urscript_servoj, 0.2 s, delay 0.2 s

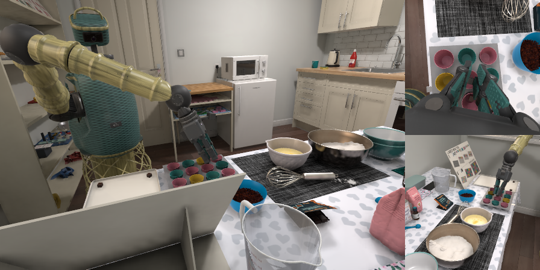R joints 125 8 51 87 -54 -41 9, 834 168 82, 26 32 -91, 78 -63 0, 14. Torso joints 399. Base. Camera 1374 -229 424, -77 53 -37, 58 81 -5
servoj([2.1763, 0.1393, 0.8931, 1.5161, -0.9381, -0.7102, 0.1526])
rq_move(222)
set_torso([0.399])
set_base([0.000, 0.000, 0.0000])

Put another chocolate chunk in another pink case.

servoj([2.1658, 0.1328, 0.8800, 1.5185, -0.9442, -0.6902, 0.1568])
rq_move(229)
set_base([0.000, 0.000, -0.0001])
